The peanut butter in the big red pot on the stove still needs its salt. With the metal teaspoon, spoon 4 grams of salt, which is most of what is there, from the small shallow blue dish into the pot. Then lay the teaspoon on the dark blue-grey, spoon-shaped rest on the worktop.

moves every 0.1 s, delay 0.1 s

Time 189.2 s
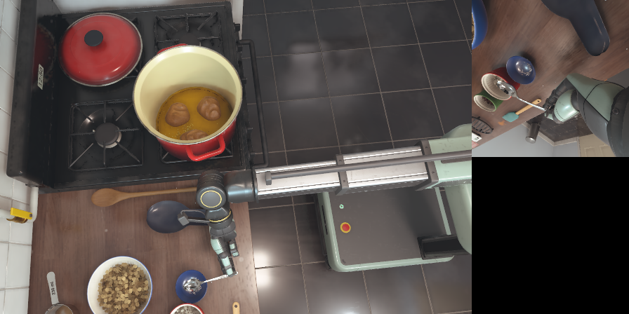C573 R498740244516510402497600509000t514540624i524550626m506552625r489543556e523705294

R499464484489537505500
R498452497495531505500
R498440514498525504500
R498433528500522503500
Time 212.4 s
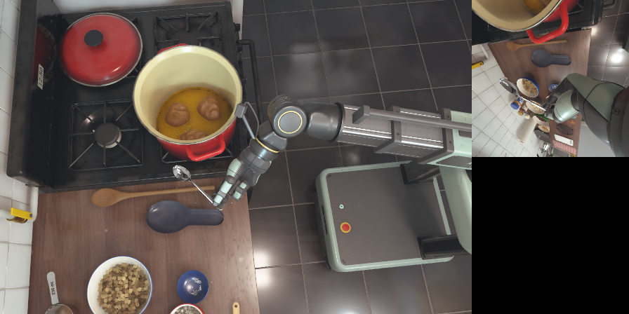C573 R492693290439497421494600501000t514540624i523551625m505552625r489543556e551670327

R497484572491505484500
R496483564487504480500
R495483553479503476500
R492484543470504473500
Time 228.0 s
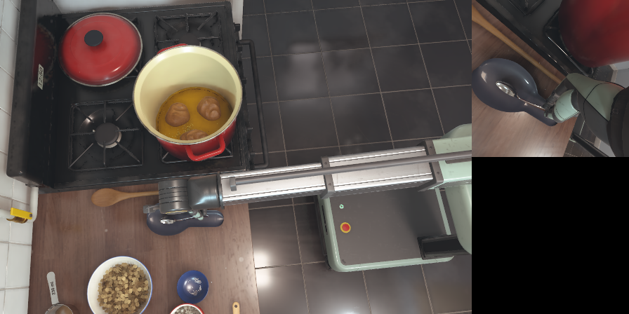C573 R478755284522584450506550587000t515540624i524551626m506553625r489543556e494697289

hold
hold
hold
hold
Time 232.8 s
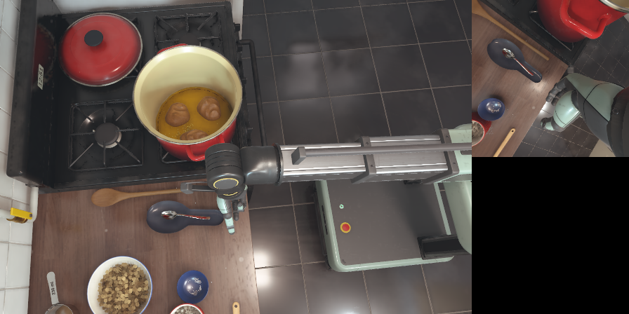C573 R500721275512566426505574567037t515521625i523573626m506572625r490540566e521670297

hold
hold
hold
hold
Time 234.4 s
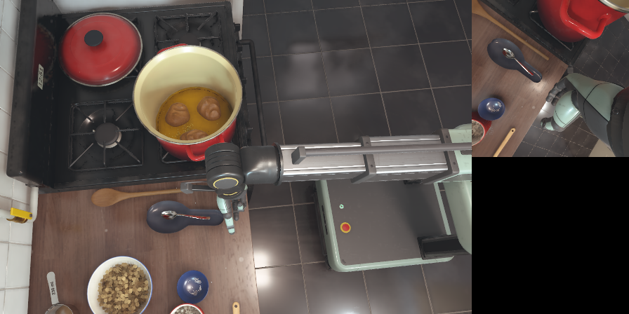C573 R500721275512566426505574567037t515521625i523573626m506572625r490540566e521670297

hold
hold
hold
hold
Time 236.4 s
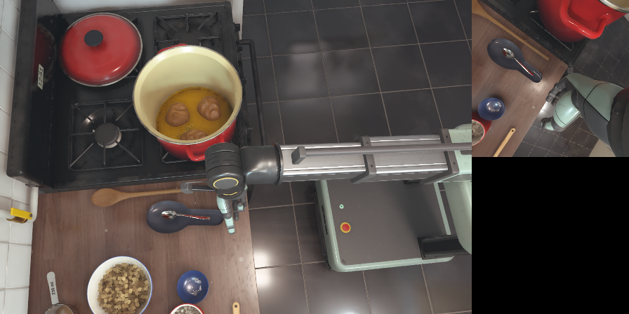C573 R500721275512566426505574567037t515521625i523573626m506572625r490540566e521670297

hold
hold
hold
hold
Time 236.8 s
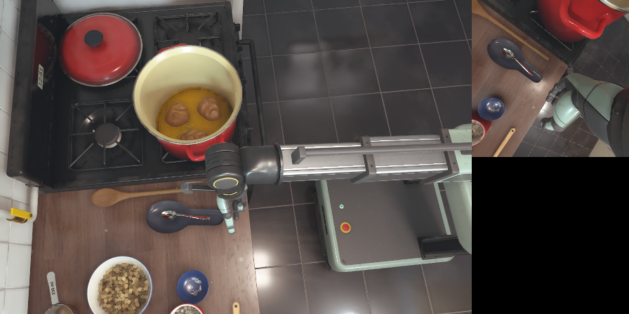C573 R500721275512566426505574567037t515521625i523573626m506572625r490540566e521670297

hold
hold
hold
hold
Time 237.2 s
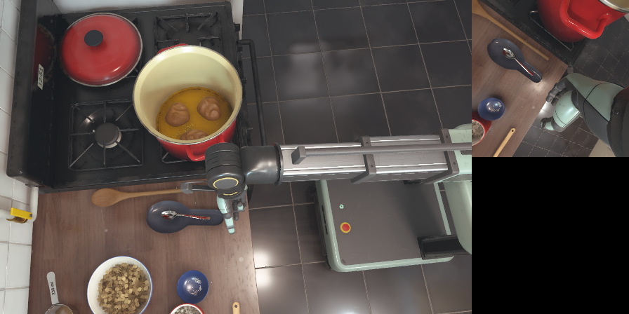C573 R500721275512566426505574567037t515521625i523573626m506572625r490540566e521670297

hold
hold
hold
hold
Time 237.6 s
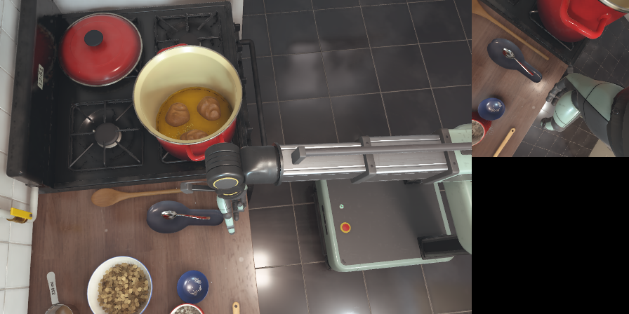C573 R500721275512566426505574567037t515521625i523573626m506572625r490540566e521670297

hold
hold
hold
hold
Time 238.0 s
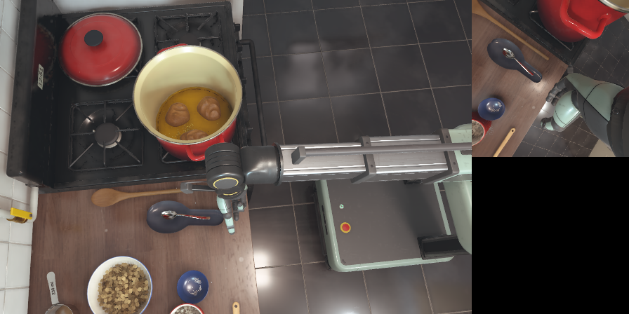C573 R500721275512566426505574567037t515521625i523573626m506572625r490540566e521670297

hold
hold
hold
hold
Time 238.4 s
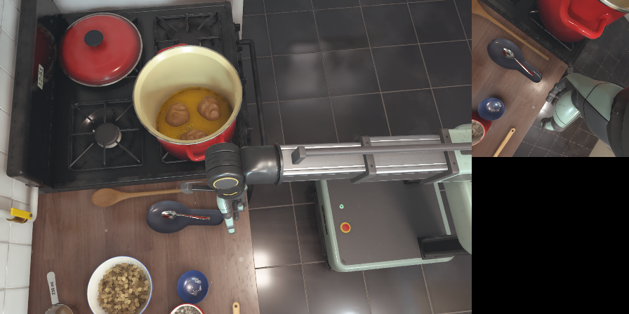C573 R500721275512566426505574567037t515521625i523573626m506572625r490540566e521670297

hold
hold
hold
hold
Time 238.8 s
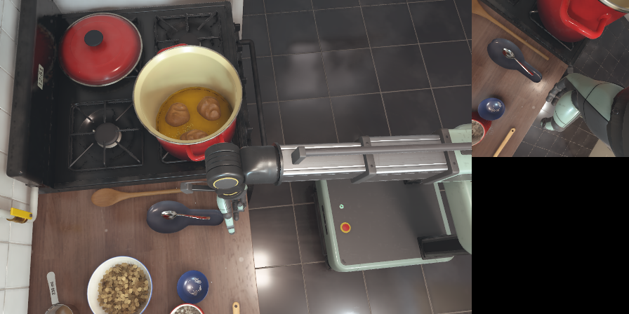C573 R500721275512566426505574567037t515521625i523573626m506572625r490540566e521670297

hold
hold
hold
hold
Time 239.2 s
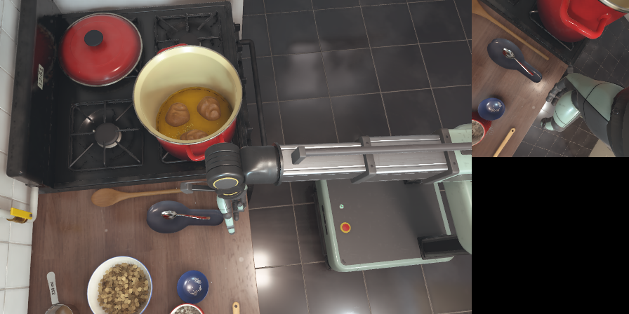C573 R500721275512566426505574567037t515521625i523573626m506572625r490540566e521670297

hold
hold
hold
hold
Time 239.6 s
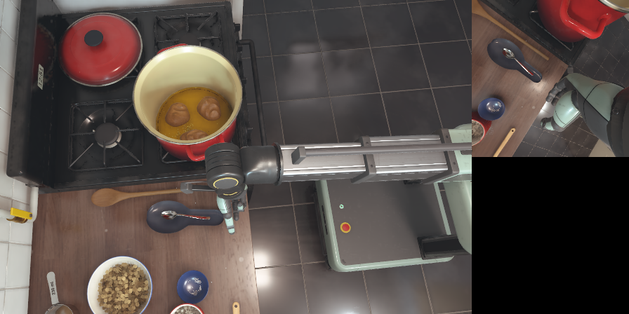C573 R500721275512566426505574567037t515521625i523573626m506572625r490540566e521670297

hold
hold
hold
hold
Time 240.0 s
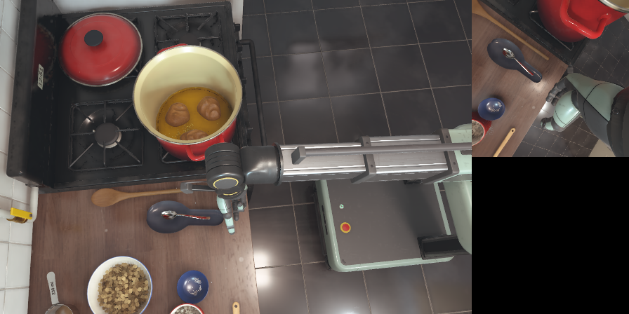C573 R500721275512566426505574567037t515521625i523573626m506572625r490540566e521670297

done
